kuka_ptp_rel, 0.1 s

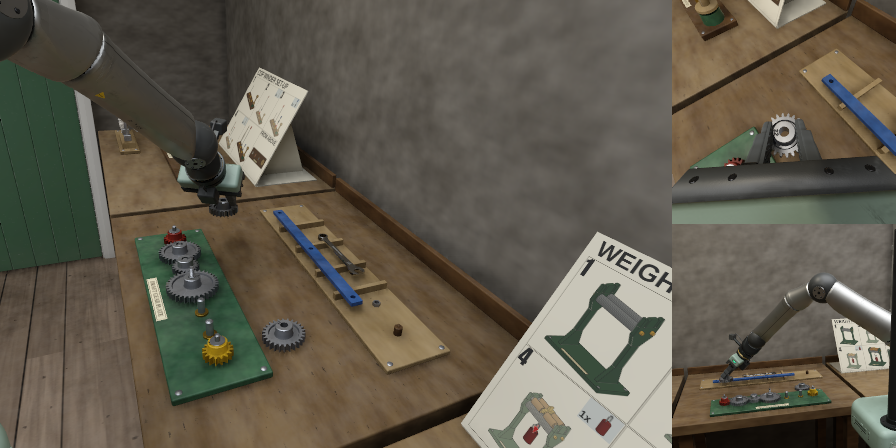R joints -67 50 -21 83 80 17 107, 472 624 107, 34 61 -72, 87 -50 -1, 27. Torso joints 503. Base. Camera 267 -260 496, 43 79 -44, 89 -44 7

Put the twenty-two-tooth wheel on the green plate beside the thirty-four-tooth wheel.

PTP_REL {A1 0.06, A2 -2.68, A3 0.20, A4 5.46, A5 11.19, A6 -0.20, A7 -12.41}
GRIP(0.0)
